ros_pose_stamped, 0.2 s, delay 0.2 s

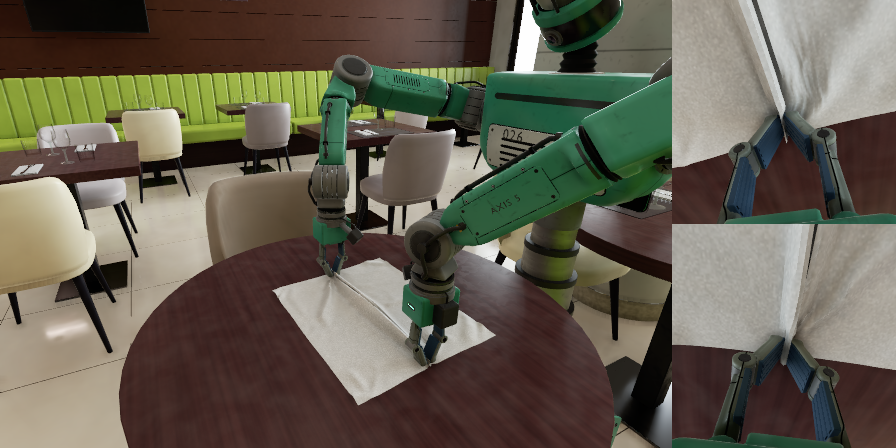R 527 -165 762, 0 1 -100, 100 2 0, 4. L 507 164 761, 0 0 -100, -100 -1 0, 4. Base. Camera 857 576 1219, -39 -84 -38, -91 42 -1
right_pose: {position: {x: 0.5267, y: -0.1649, z: 0.7616}, orientation: {x: -0.699, y: -0.715, z: -0.003, w: 0.001}}
right_gripper: {position: 0.0036}
left_pose: {position: {x: 0.5069, y: 0.1638, z: 0.7614}, orientation: {x: -0.710, y: 0.704, z: -0.002, w: 0.000}}
left_gripper: {position: 0.0038}
base: {forward: 0.0000, left: 0.0000, turn_left: 0.000}

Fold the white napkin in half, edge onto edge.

right_pose: {position: {x: 0.5266, y: -0.1652, z: 0.7603}, orientation: {x: -0.699, y: -0.715, z: -0.001, w: 0.001}}
right_gripper: {position: 0.0052}
left_pose: {position: {x: 0.5064, y: 0.1644, z: 0.7595}, orientation: {x: -0.710, y: 0.704, z: 0.000, w: 0.000}}
left_gripper: {position: 0.0053}
base: {forward: 0.0000, left: -0.0001, turn_left: 0.000}
